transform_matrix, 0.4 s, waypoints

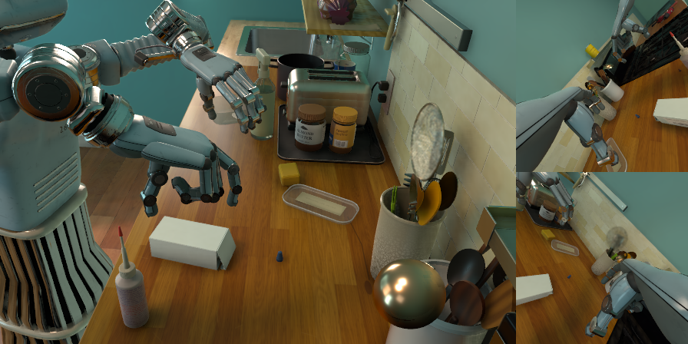R 549 -227 242, -4 -8 -100, 81 57 -8, 60, tips 16 31 127, 17 147 128, 7 69 81, -9 63 72, -20 60 62. L 499 73 229, 23 5 -97, -82 54 -16, 101, tips 16 -30 126, 25 -148 127, 6 -148 127, -11 -149 122, -28 -152 106. Camera 762 -684 612, -21 82 -54, 96 27 3
right matrix: -0.578 0.815 -0.041 0.549 0.815 0.574 -0.083 -0.227 -0.044 -0.082 -0.996 0.242; gripper: 0.060; thumb: 0.016 0.031 0.127; index: 0.017 0.147 0.128; middle: 0.007 0.069 0.081; ring: -0.009 0.063 0.072; little: -0.020 0.060 0.062
left matrix: -0.521 -0.823 0.225 0.499 -0.838 0.544 0.050 0.073 -0.163 -0.163 -0.973 0.229; gripper: 0.101; thumb: 0.016 -0.030 0.126; index: 0.025 -0.148 0.127; middle: 0.006 -0.148 0.127; ring: -0.011 -0.149 0.122; little: -0.028 -0.152 0.106

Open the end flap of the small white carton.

right matrix: -0.789 0.613 -0.041 0.569 0.613 0.780 -0.126 -0.185 -0.045 -0.124 -0.991 0.207; gripper: 0.062; thumb: 0.016 0.030 0.127; index: 0.017 0.148 0.128; ring: -0.010 0.063 0.071; little: -0.020 0.061 0.063
left matrix: -0.706 -0.629 0.325 0.479 -0.660 0.751 0.020 0.028 -0.257 -0.200 -0.945 0.191
